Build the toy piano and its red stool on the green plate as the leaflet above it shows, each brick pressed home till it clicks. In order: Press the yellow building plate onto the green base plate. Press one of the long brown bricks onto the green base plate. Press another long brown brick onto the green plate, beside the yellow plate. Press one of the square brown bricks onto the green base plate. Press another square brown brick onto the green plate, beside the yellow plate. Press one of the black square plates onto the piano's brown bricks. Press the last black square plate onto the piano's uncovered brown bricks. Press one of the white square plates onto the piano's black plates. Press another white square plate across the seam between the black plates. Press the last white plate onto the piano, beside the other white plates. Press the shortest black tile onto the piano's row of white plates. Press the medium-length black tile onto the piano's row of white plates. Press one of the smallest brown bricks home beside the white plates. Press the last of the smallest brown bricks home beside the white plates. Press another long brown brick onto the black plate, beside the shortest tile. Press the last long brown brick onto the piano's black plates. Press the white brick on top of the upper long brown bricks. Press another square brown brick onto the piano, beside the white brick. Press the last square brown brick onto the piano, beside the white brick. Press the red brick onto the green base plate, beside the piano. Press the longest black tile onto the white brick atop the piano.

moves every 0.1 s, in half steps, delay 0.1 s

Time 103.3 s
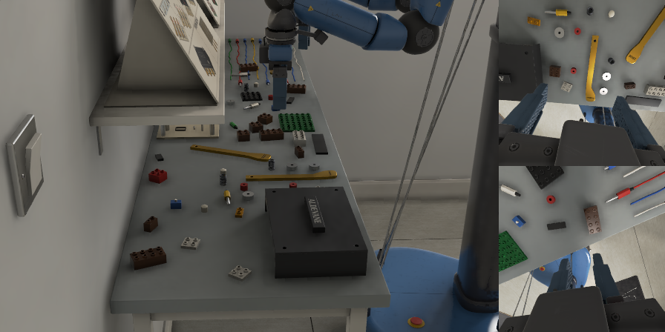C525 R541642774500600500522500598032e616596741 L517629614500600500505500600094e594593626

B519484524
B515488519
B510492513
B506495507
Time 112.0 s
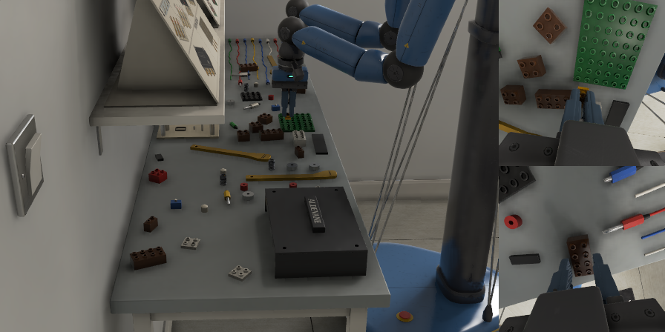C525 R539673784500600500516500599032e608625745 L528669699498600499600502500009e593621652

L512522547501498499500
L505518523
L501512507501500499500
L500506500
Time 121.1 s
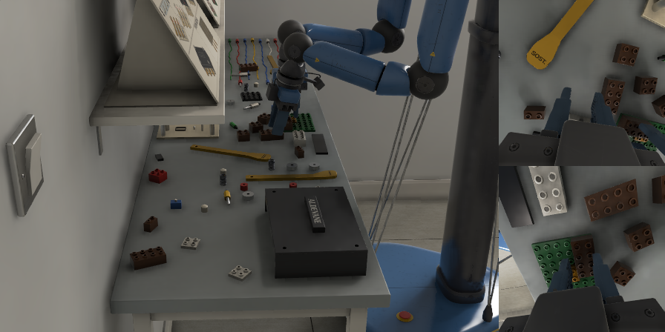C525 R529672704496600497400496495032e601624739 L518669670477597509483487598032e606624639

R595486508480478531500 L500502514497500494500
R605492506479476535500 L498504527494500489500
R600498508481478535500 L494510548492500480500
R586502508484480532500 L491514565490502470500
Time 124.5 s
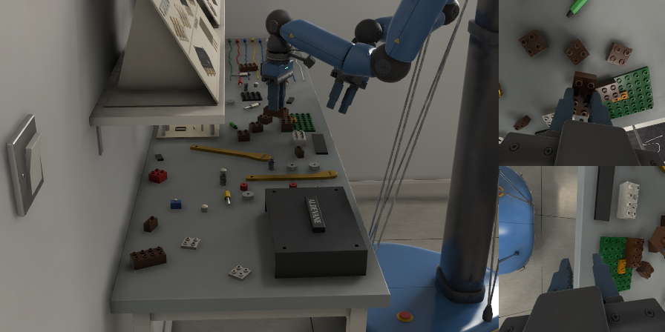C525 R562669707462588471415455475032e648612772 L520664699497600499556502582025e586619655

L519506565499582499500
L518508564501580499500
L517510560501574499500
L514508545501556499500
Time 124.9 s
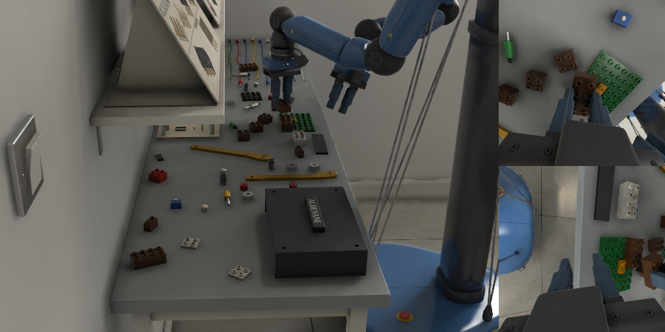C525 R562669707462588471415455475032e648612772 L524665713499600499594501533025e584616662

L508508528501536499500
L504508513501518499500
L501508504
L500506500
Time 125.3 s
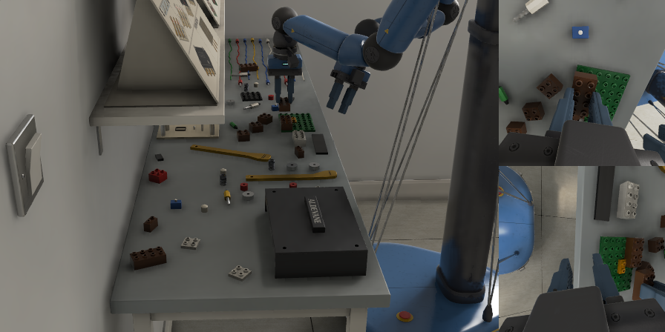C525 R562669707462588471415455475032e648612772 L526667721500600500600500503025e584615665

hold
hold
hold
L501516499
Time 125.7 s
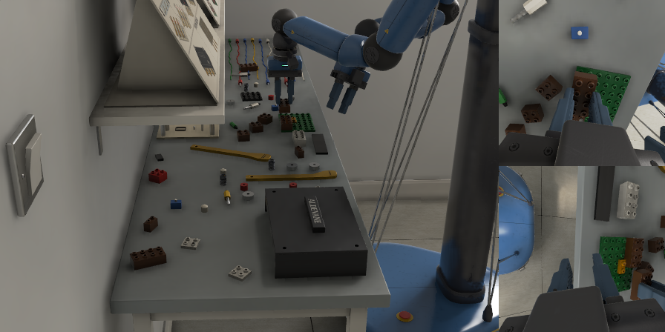C525 R562669707462588471415455475032e648612772 L526668721500600500600500503025e584615665

L501530499
L501528499
L501518499
L501510499
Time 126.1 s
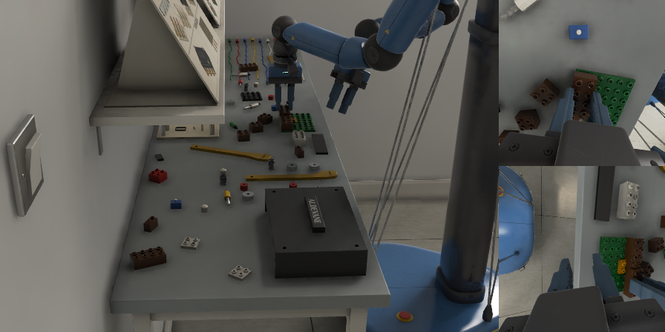C525 R562669707462588471415455475032e648612772 L526673720500600500600500503025e584615665

hold
hold
L501510499
L501518499
L501524499
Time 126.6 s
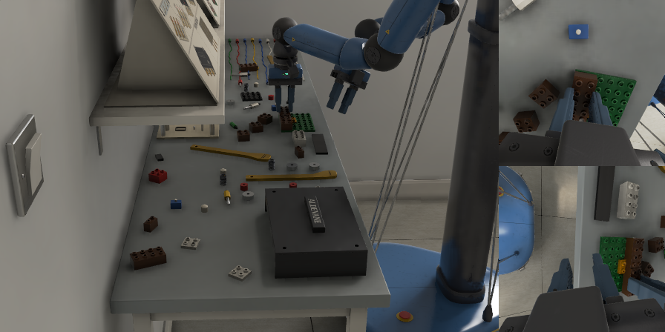C525 R562669707462588471415455475032e648612772 L526674720500600500600500503025e584615665

L501532499
L501530499
hold
hold
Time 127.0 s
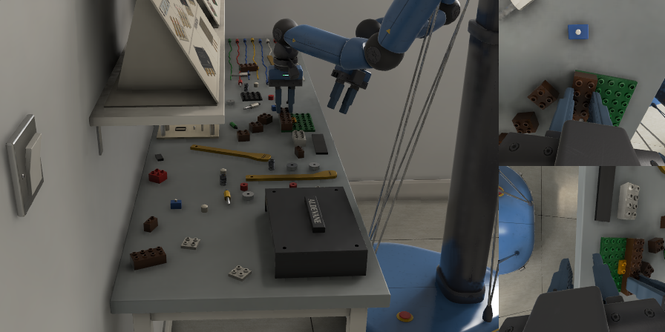C525 R562669707462588471415454475032e648612772 L527675720500600500600500503025e584615665

L501514499499500499510
L500502500499500499507
L500500500
hold
hold
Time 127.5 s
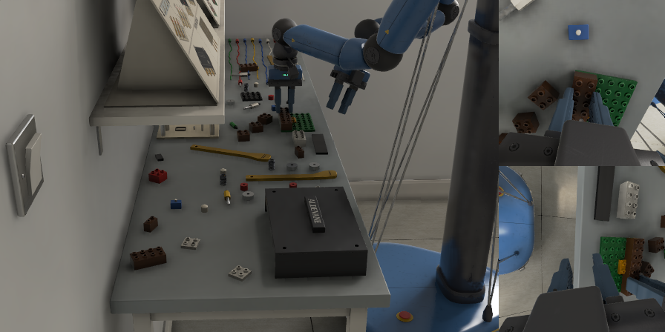C525 R562669707462588471414455475032e648612772 L526675720500600500600500503033e584615665

hold
L500498500
L500496497
L500488483
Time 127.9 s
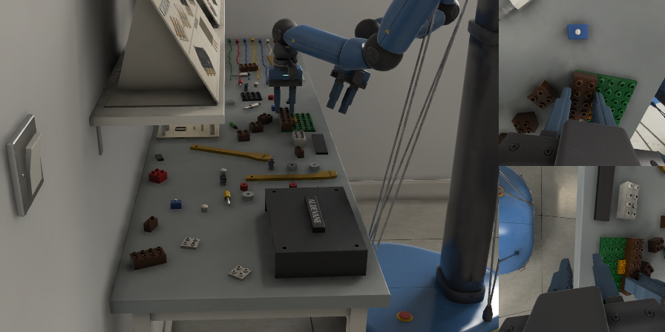C525 R562669707462588471415455475032e648612772 L527675720500600500600500503032e584615665

L500480463500500500507
L502478428
R499500499500500500507 L504480393500502500500
R486498497503500497500 L504486373
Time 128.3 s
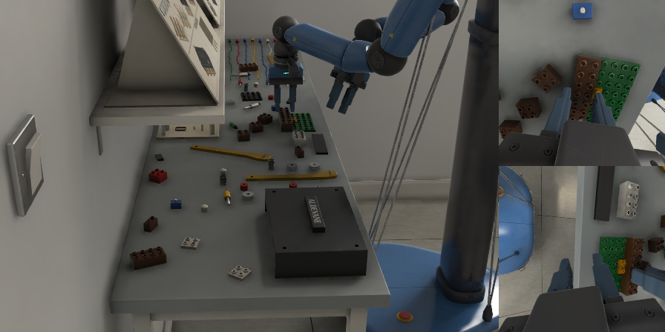C525 R562669707462588471415455475032e648612772 L526671712500600500600500503032e587618659

R468498496507500493500 L504492367500502500500
R438500491510500487500 L505498366
R410500488514500480500 L502502366
R388500486517500477500 L502504366497502500500
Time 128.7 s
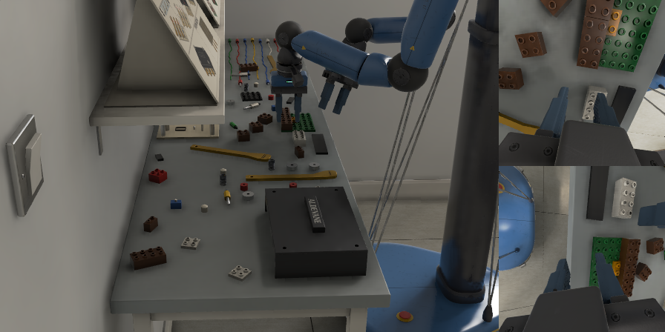C525 R555669706467591475412460473039e642617763 L527669683500600501600500501039e597623645

R381502485520500478500 L502504366
R381504485521500476500 L504504364499502499500
R383506486519500476500 L504504364
R388508486517502477500 L505506366
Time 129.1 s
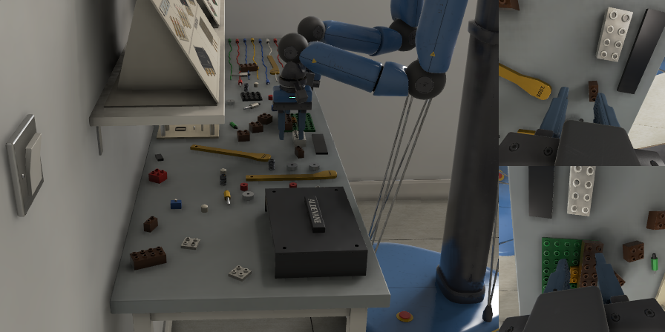C525 R529670703484598488407481468039e610625744 L528669654500600501600500500039e605624638

R401510488516502482500 L504506367497502500500
R428508492513500487500 L502506366
R456508495507500493500 L502506366
R482504498503500497500 L505508369499502501500
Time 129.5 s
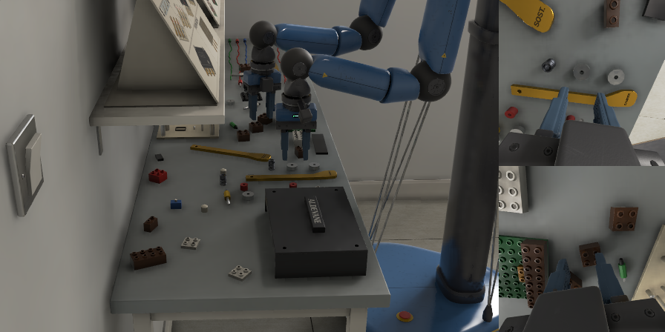C525 R508672701499600499405499468039e582619732 L528671625501600501600499499039e606624635

R496500499 L505508377
L504508407497502500500
L500506441
L499504470
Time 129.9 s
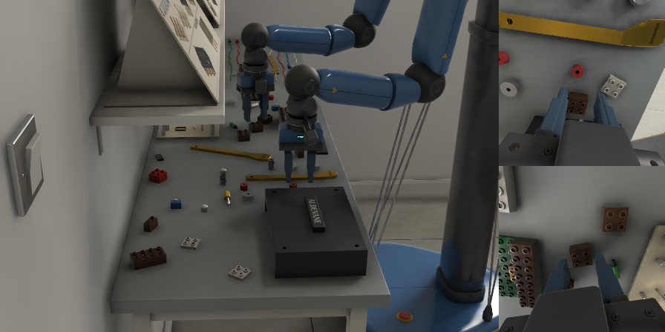C525 R505673700500600500405500468039e579618731 L529672599500600501600500498039e601624631

L499500490
R501500501
hold
hold
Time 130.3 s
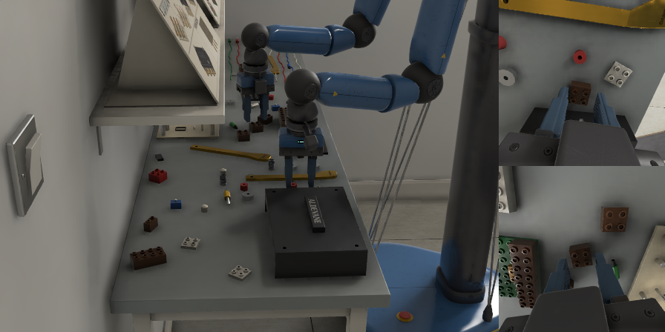C525 R505673700500600500405500468039e579618731 L529673596500600500600500497039e600624630

hold
R500516500
R500530500500498500500
R500528500
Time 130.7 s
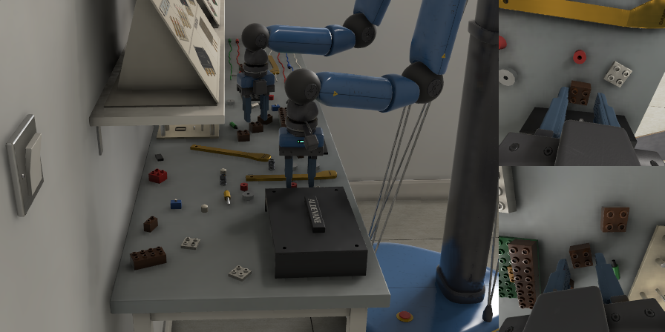C525 R505674700500600500405500468039e579618731 L529673596500600500600500498039e600624630

R500520500
hold
hold
R500500500500500500482
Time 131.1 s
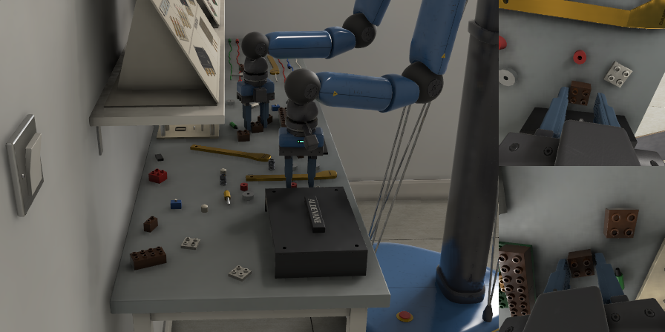C525 R505679700500600500406500467039e579618731 L529673596500600500600500498039e600624630

hold
hold
hold
hold
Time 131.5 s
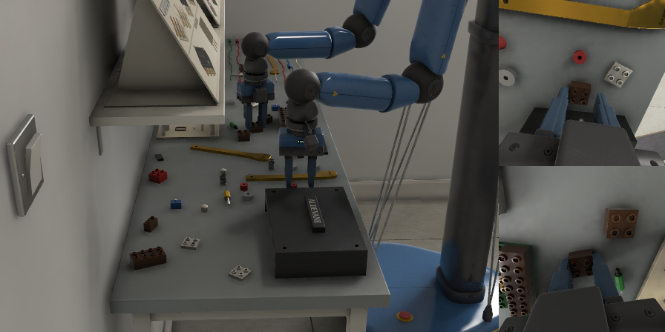C525 R505679700500600500406500467031e579618731 L529673596500600500600500498039e600624630

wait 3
R503486500500508500500
R503472500500520500500
R508462500500540500500
R517460500500558500500
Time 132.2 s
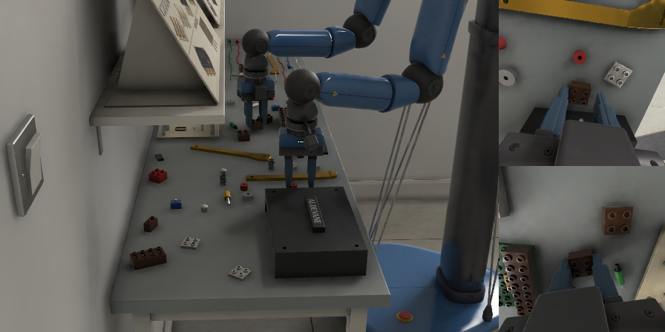C525 R506676700500600500403500474030e579618731 L529673596500600500600500498039e600624630

R528466500501570501500
R537476503500576500500
R544486502500576500500
R545492500500576500500
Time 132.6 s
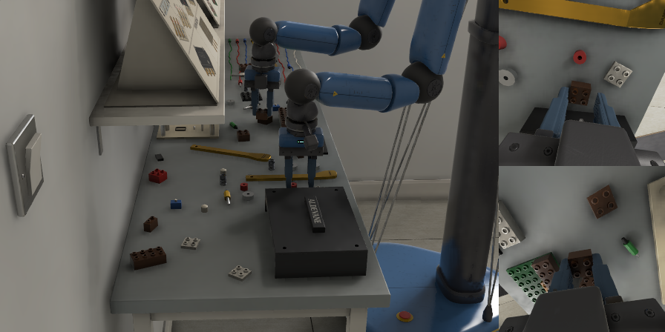C525 R511669700499600501403499524030e584620732 L529673596500600500600500498039e600624630

R548496500500576500500
R549498502499576499500
R551502503499578499500
R552504502500578500500
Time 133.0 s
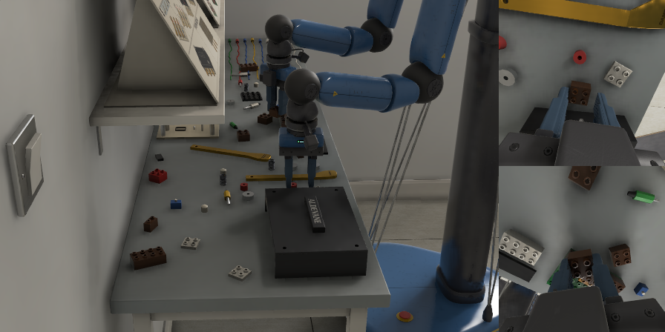C525 R522668701499600501432499574030e593623735 L529673596500600500600500498039e600624630

R551504500500574500500
R548504500499568499500
R537506500499550499500
R523508500500532500500
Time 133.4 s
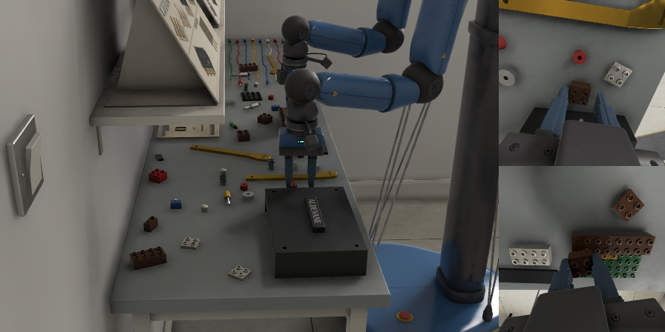C525 R533669701500600500482500598030e602624739 L529673596500600500600500498039e600624630

R508508500500516500500
R503508500
R500506500
hold
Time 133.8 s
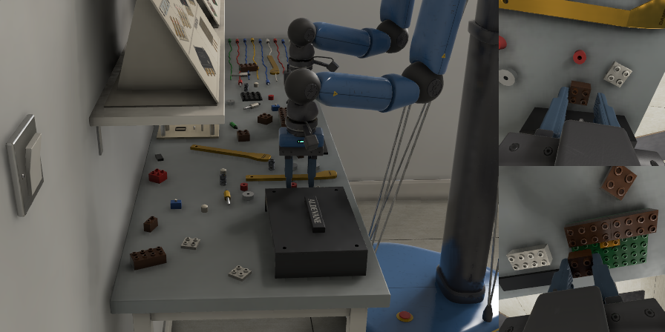C525 R536670701500600500498500600030e604624740 L529673596500600500600500498039e600624630

hold
hold
R500516500 L499504493
R499530499 L494508486
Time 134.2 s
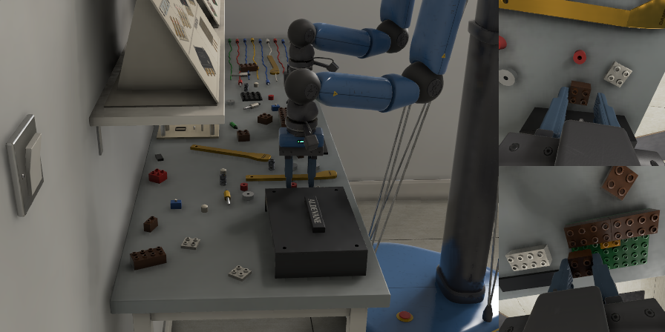C525 R536671701500600500497500600030e604624740 L529673595500600500600500497039e600624630

R499528499 L494518489
R497518500 L499526496
R499510501 L500524500
L500516500
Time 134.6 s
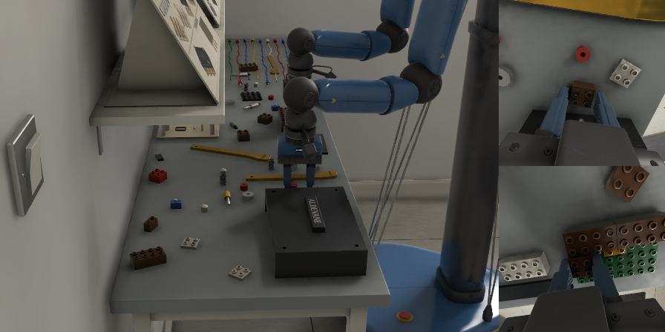C525 R535677701500600500497500600030e604624740 L528678594500600500600500498039e599623629

L501508501
hold
hold
hold
R500510500 L500500500500500500482
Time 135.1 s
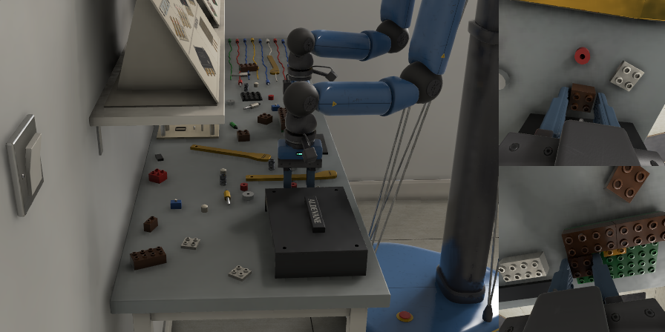C525 R535677701500600500497500600030e605624740 L528679594500600500600500498039e599623629

R500518500
R500518500
hold
hold
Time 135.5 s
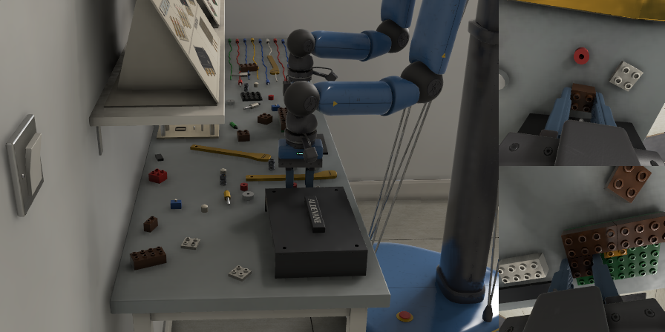C525 R535678701500600500497500600030e604624740 L528679594500600500600500497031e599623629

hold
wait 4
L496500499
hold
hold
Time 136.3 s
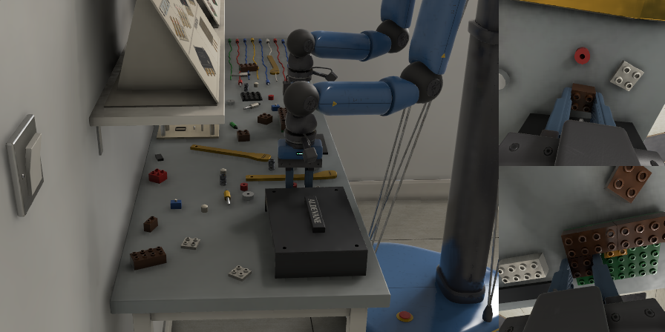C525 R535678701500600500497500600030e604624740 L528679594500600500600500498031e599623629

hold
R500506500500500500510 L497482503500496500500
R500500500500500500508 L498460513500490500500
L503444542500478500500
L505438576499466501500
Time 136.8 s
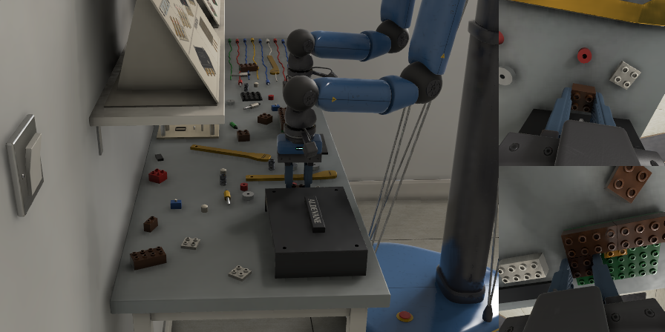C525 R535678701500600500497500600033e605625740 L528675595500600500600500501031e599623629

R501498501 L506450606499458501500
L508468625500454503500
L508482633501452501500
R500496500 L506490634501452501500
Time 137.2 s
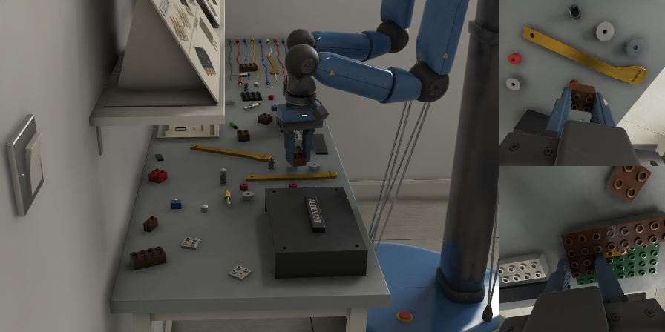C525 R536677701500600500497500600038e605625740 L529664616498600498595502531031e606624634

R497482503 L505498636503454503500
R491466514 L506502634504454501500
R477458548500498500500 L506502634503454500500
R460462582500496500526 L506504637503454500500
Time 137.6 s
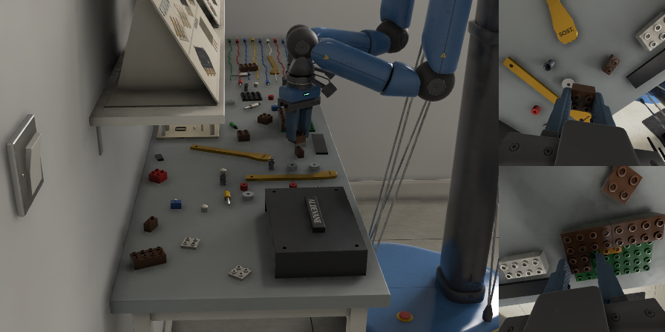C525 R535673702500600500497500600038e604624740 L531663645497600497578504562031e609625637

R448478604500496500500 L506506637503454500500
R441492617500496500500 L505508636503454500500
R440502621 L505510636504454499500
R441506623503496500500 L506512634504454499500
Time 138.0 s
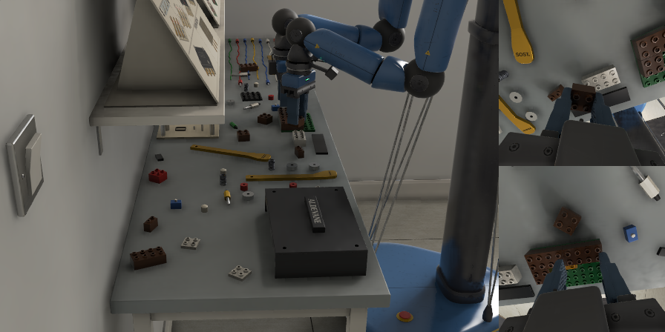C525 R524668723500600499494501600055e601624742 L532664675498600497552504585031e603624642

R441510623503494500500 L506514634504456499500
R440512621 L506514634504456499500
R443514618501496501500 L505514630503456500500
R447514611501496501500 L505514619503460500500
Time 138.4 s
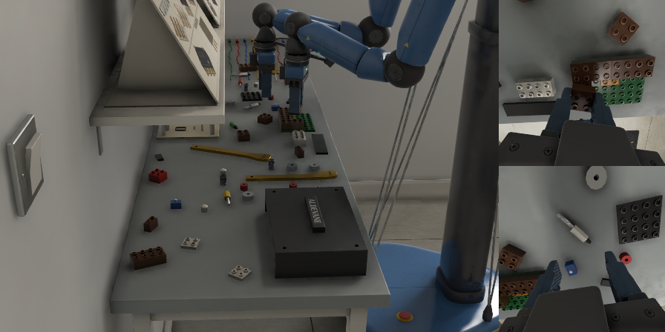C525 R511670750500600499491501600064e590622745 L534667704500600498520502598031e594621654

R460512585503496500500 L505512591503470500500
R474508554 L502510557503482500500
R487504524 L503510525503492500500
L501508507
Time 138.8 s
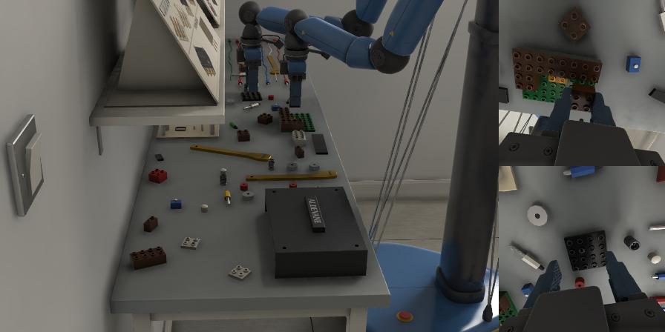C525 R503673769501600500489500599064e580619751 L534670724500600499498501600031e588616665

L500506500
hold
L500500500
hold
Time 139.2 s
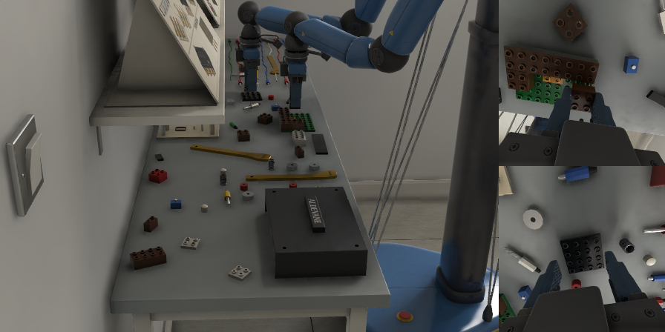C525 R502673769500600500489500599064e580619751 L535671725500600500497500600031e588616665

hold
hold
hold
L503498500
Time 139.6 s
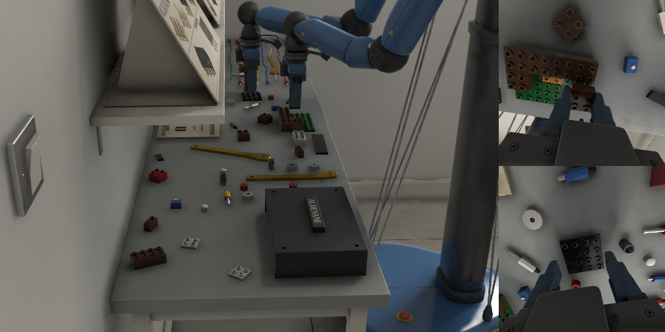C525 R502673770500600500489500599064e580619751 L534671725500600500497500600031e588616665

hold
hold
hold
R503502503 L500516500
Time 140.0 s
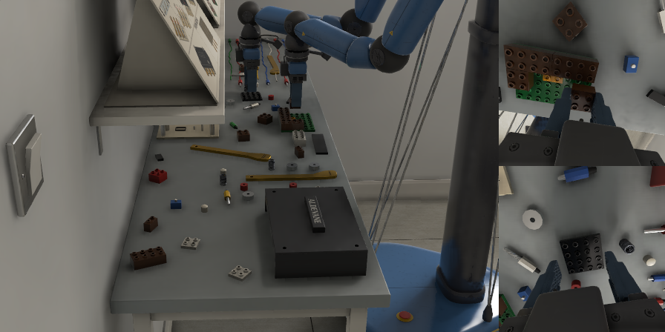C525 R502673770500600500489500599064e580619751 L535671725500600500497500600031e588616665

R504508504 L501530499
R503520503 L499530499
R501528501 L499520499
R500526500 L500508500
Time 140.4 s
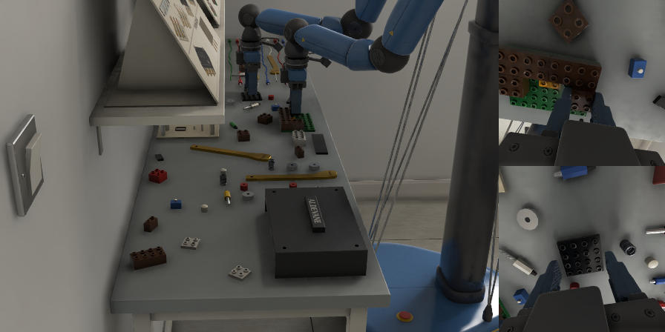C525 R503676770500600500489500599064e580619751 L535676724500600500497500600031e588616665

R500518500 L500502500
R501508499
R500502500
R500500500
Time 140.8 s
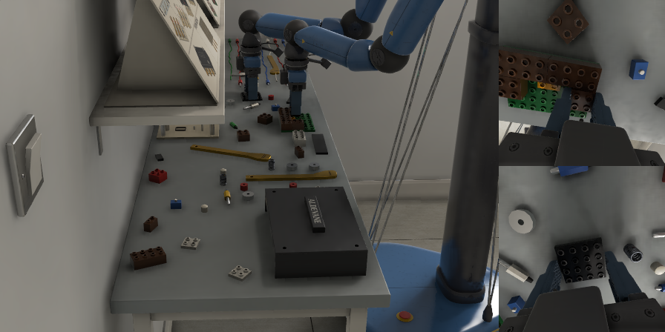C525 R503679770500600500489500599064e580619751 L535677724500600500497500600031e588616665

hold
R500500500500498500481 L500502500
L500510500
L500518500
L500518500
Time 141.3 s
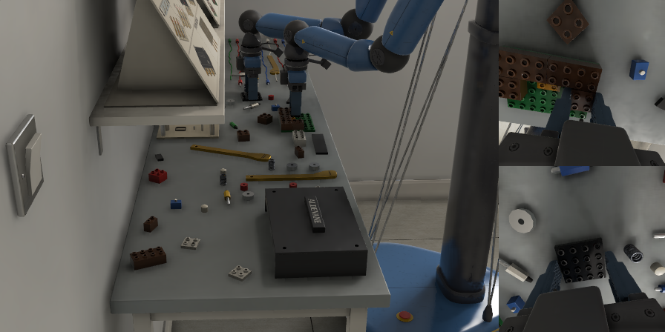C525 R503679770500600500488500599064e580619751 L535677724500600500497500600031e588616665

hold
hold
hold
hold
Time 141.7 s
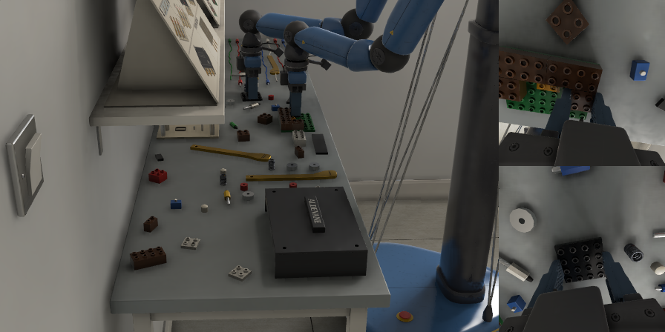C525 R503679770500600500488500599057e580619751 L535678724500600500497500600031e588616665

hold
hold
hold
R497502503
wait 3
L500506500500500500510
L500500500500500500508
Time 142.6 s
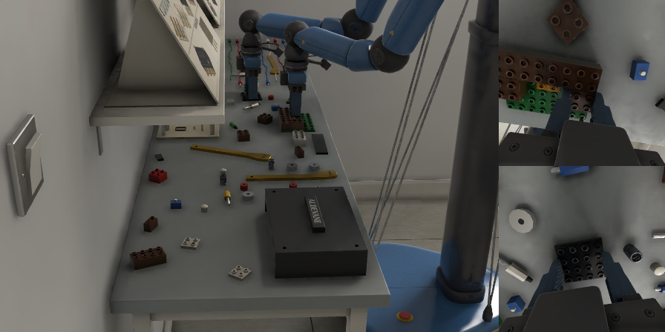C525 R503679770500600500488500599057e580619751 L535678725500600500497500600031e588616665

hold
hold
L500498500
R501500499
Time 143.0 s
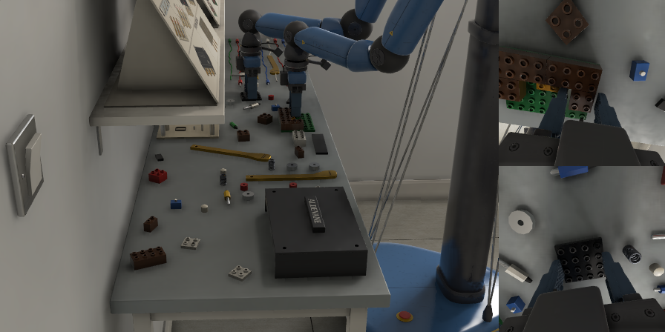C525 R502679770500600500488500599057e580619751 L535678725500600500497500600040e588616665

R501484496
R504464490500502500500 L500498500
R519448462 L501482496
R532444430500502500500 L504466487
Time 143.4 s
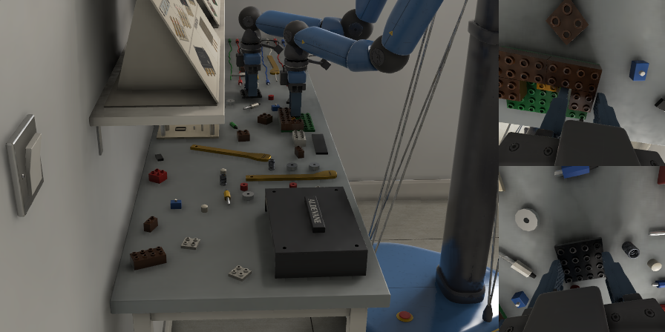C525 R503676769500600500489500599057e581619751 L534677725500600500497500600039e588616665

R543458404500504500500 L513460459
R552476387499504499500 L526462427500500500493
R553490380499504499500 L533474400
R553498377499504499500 L538488384
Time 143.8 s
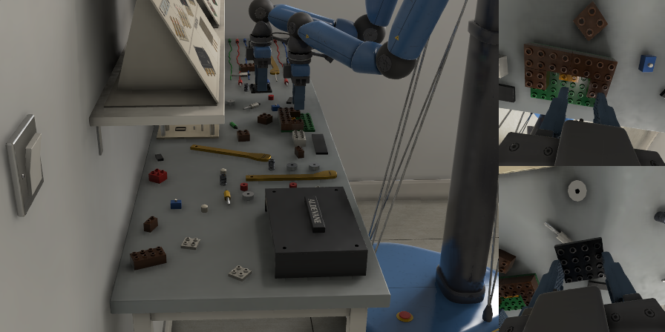C525 R512667750500600501491499600057e590622745 L537669716500600500497500600039e593619658

R555504379499504499500 L540498379
R552506382497506500500 L540504379
R552510384 L539506383
R547512391499504499500 L536508391
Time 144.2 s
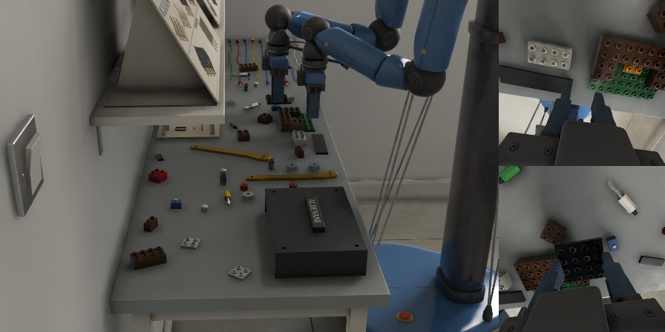C525 R523667724500600501495499600057e599624741 L545668690499600501497499600032e607624641

R536510417 L526508418
R522508448 L517506449
R510508476 L507504476
R501510493
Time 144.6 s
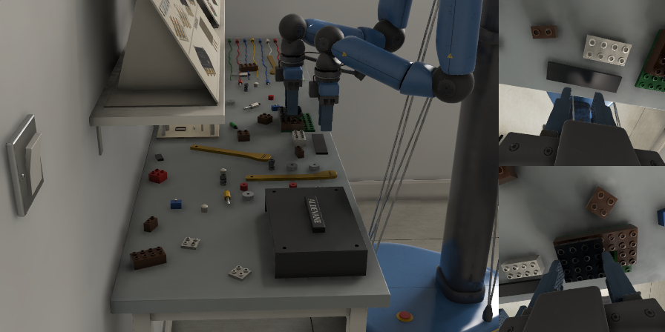C525 R531669705500600501496499600057e601624739 L551669672500600501497499600032e620625633

R500508500499500501500 L500500500
R500502500
hold
hold
